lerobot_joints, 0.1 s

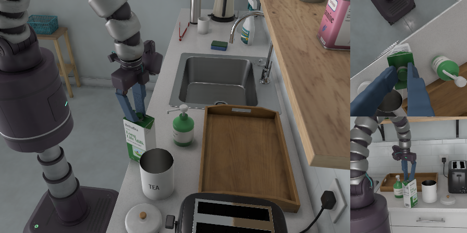R joints 9 11 12 24 -22 17 17, 511 -147 205, 3 4 -100, 42 91 5, 25. Torso joints 373. Camera 728 -873 800, -10 77 -63, 99 13 0
{"j1.pos": 9.3, "j2.pos": 11.1, "j3.pos": 11.7, "j4.pos": 23.9, "j5.pos": -21.8, "j6.pos": 16.8, "j7.pos": 16.6, "grip.pos": 22, "t1.pos": 373.3}

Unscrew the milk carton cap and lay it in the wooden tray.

{"j1.pos": 5.8, "j2.pos": 11.2, "j3.pos": 15.7, "j4.pos": 23.4, "j5.pos": -29.5, "j6.pos": 18.0, "j7.pos": -7.0, "grip.pos": 0, "t1.pos": 373.0}
